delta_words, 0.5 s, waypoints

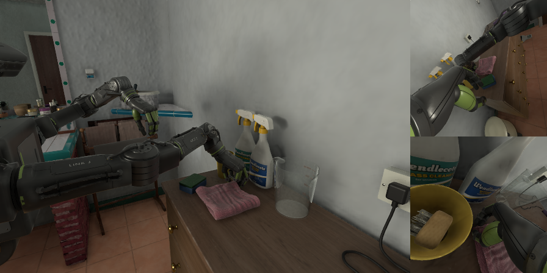R 101 408 728, 0 100 2, 97 1 -25, 17, tips 16 35 122, 23 67 124, 6 67 124, -10 40 59, -21 40 53. L -224 218 791, 16 98 -9, -86 18 48, 24, tips 15 -27 124, 24 -66 125, 6 -66 125, -10 -40 66, -22 -39 60. Camera 427, -1 29 96, 100 2 0

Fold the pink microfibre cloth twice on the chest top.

R right 1 up 1 near 1 close 17t502519494i499488497m500487496r499501498l500502498 L right 0 open 1t500500500i500500500m500500500r500500500l500500500
